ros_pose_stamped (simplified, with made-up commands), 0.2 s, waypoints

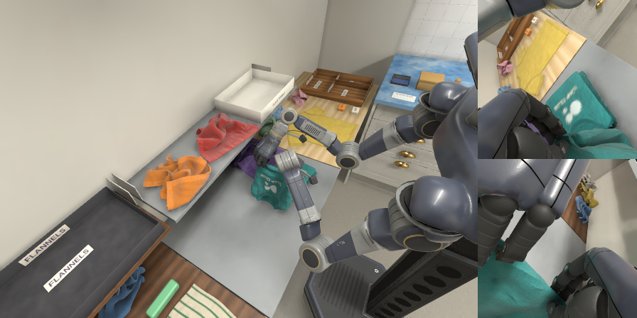R 586 -20 205, 24 -1 -97, 12 99 2, 3, tips 16 43 122, 21 60 125, 4 61 125, -13 56 122, -27 58 109. L 454 -4 206, 24 -1 -97, 12 99 2, 0, tips 16 -44 122, 20 -58 125, 4 -59 125, -13 -54 122, -27 -56 109. Base. Camera 238 622 978, 43 -56 -71, -84 -54 -8
right_pose: {position: {x: 0.5861, y: -0.0201, z: 0.2052}, orientation: {x: 0.061, y: 0.991, z: 0.001, w: 0.123}}
right_gripper: {position: 0.0027}
right_thumb: {thumb_x: 0.0156, thumb_y: 0.0430, thumb_z: 0.1218}
right_index: {index_x: 0.0207, index_y: 0.0602, index_z: 0.1252}
right_middle: {middle_x: 0.0045, middle_y: 0.0613, middle_z: 0.1251}
right_ring: {ring_x: -0.0126, ring_y: 0.0556, ring_z: 0.1220}
right_little: {little_x: -0.0272, little_y: 0.0579, little_z: 0.1092}
left_pose: {position: {x: 0.4543, y: -0.0041, z: 0.2061}, orientation: {x: 0.061, y: 0.991, z: 0.001, w: 0.122}}
left_gripper: {position: 0.0000}
left_thumb: {thumb_x: 0.0165, thumb_y: -0.0439, thumb_z: 0.1219}
left_index: {index_x: 0.0202, index_y: -0.0582, index_z: 0.1250}
left_middle: {middle_x: 0.0044, middle_y: -0.0586, middle_z: 0.1248}
left_ring: {ring_x: -0.0127, ring_y: -0.0545, ring_z: 0.1218}
left_little: {little_x: -0.0274, little_y: -0.0558, little_z: 0.1095}
base: {forward: 0.0000, left: 0.0000, turn_left: 0.000}

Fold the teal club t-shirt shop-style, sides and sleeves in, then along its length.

right_pose: {position: {x: 0.5852, y: -0.0330, z: 0.2045}, orientation: {x: 0.062, y: 0.991, z: 0.010, w: 0.121}}
right_gripper: {position: 0.0000}
right_thumb: {thumb_x: 0.0171, thumb_y: 0.0551, thumb_z: 0.1167}
right_index: {index_x: 0.0202, index_y: 0.0496, index_z: 0.1212}
right_middle: {middle_x: 0.0046, middle_y: 0.0565, middle_z: 0.1231}
right_ring: {ring_x: -0.0126, ring_y: 0.0555, ring_z: 0.1220}
right_little: {little_x: -0.0271, little_y: 0.0579, little_z: 0.1092}
left_pose: {position: {x: 0.4527, y: -0.0176, z: 0.2055}, orientation: {x: 0.062, y: 0.990, z: 0.010, w: 0.126}}
left_thumb: {thumb_x: 0.0175, thumb_y: -0.0560, thumb_z: 0.1168}
left_index: {index_x: 0.0204, index_y: -0.0486, index_z: 0.1218}
left_middle: {middle_x: 0.0045, middle_y: -0.0555, middle_z: 0.1235}
left_ring: {ring_x: -0.0127, ring_y: -0.0544, ring_z: 0.1218}
left_little: {little_x: -0.0273, little_y: -0.0558, little_z: 0.1095}
base: {forward: 0.0000, left: -0.0001, turn_left: 0.000}
